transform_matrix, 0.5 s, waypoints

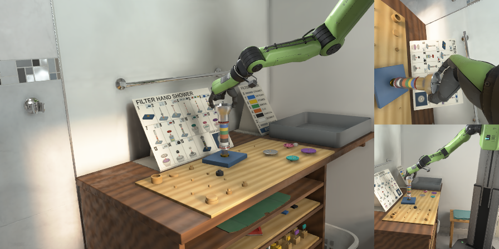R 403 -575 230, -23 -54 -81, 91 -41 1, 41, tips 14 9 124, 15 85 125, 7 44 67, -10 40 60. Base. Camera 877 575 427, -27 -94 -21, -96 29 -6
matrix: 0.336 0.912 -0.234 0.403 0.738 -0.409 -0.536 -0.575 -0.585 0.008 -0.811 0.230; gripper: 0.041; thumb: 0.014 0.009 0.124; index: 0.015 0.085 0.125; middle: 0.007 0.044 0.067; ring: -0.010 0.040 0.060
base: 0.000 0.000 0.000

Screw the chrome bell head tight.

matrix: 0.912 0.245 -0.329 0.403 0.230 -0.969 -0.084 -0.578 -0.340 0.000 -0.941 0.231; gripper: 0.026; thumb: 0.016 0.026 0.123; index: 0.017 0.066 0.123; middle: 0.007 0.044 0.063; ring: -0.010 0.042 0.056
